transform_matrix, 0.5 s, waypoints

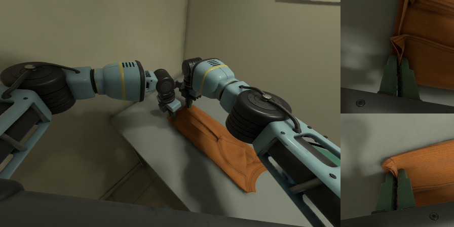R 661 -47 816, -6 -4 -100, -70 -71 7, 4. L 578 33 817, 8 -18 -98, -70 -71 7, 4. Base. Head 6 49. Camera 208 8 1253, 66 7 -75, 10 -99 0
right matrix: 0.710 -0.702 -0.059 0.661 -0.704 -0.709 -0.038 -0.047 -0.015 0.068 -0.998 0.816; gripper: 0.004
left matrix: 0.707 -0.702 0.083 0.578 -0.683 -0.708 -0.179 0.033 0.185 0.070 -0.980 0.817; gripper: 0.004
base: 0.000 0.000 0.000
head: 0.100 0.851

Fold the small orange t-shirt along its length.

right matrix: 0.704 -0.709 -0.051 0.659 -0.710 -0.703 -0.026 -0.049 -0.018 0.055 -0.998 0.819; gripper: 0.006
left matrix: 0.703 -0.704 0.100 0.575 -0.685 -0.709 -0.168 0.031 0.189 0.050 -0.981 0.820; gripper: 0.006
